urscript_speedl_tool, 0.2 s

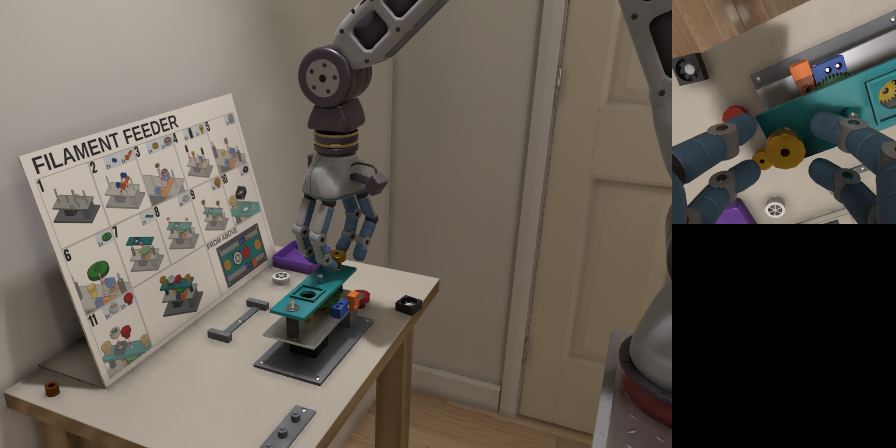R -1 382 837, 0 100 0, -74 0 -67, 36, tips 19 -25 147, 18 26 147, -18 25 147, -18 -26 147. Base. Camera 495, 0 37 93, 100 1 0

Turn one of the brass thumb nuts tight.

speedl(in_tool([-0.022, 0.018, 0.000, -0.03, -0.08, -2.04]), a=5)
rq_move(184)
set_thumb([0.000, 0.000, 0.000])
set_index([0.000, 0.000, 0.000])
set_middle([0.000, 0.000, 0.000])
set_ring([0.000, 0.000, 0.000])
set_base([0.000, 0.000, 0.00])
